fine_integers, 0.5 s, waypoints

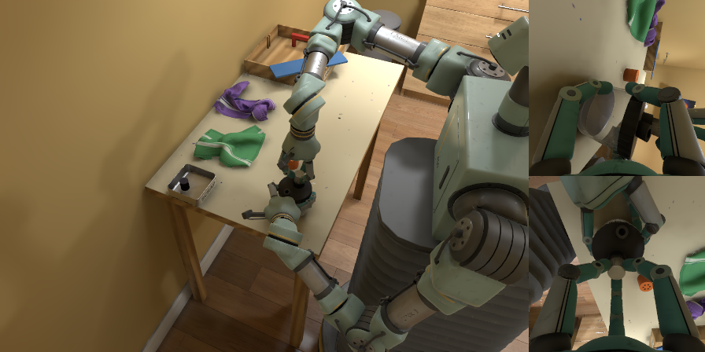R 414 -78 123, 0 0 -100, 68 -73 0, 21, tips 0 -19 146, 15 9 146, -16 9 146. L 457 -56 44, 24 -87 -42, 57 -23 79, 69, tips 0 23 145, 17 -5 143, -77 -40 141. Base. Camera 283 662 961, 20 -63 -75, -96 -28 -1
41416,-7815,12276,29193,11524,-33,2062,0,-1879,14568,1546,888,14576,-1608,876,14573,45670,-5644,4381,18605,7630,-1568,6885,0,2252,14492,1726,-539,14300,-7677,-4022,14147,0,0,0

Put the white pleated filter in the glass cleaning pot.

41406,-7753,11858,29095,11774,-39,619,0,-1102,14249,281,262,13974,-310,255,13919,45685,-5672,4012,18566,7677,-1610,5383,-200,466,13684,144,-1537,13915,-3791,-1571,14861,-11,0,1
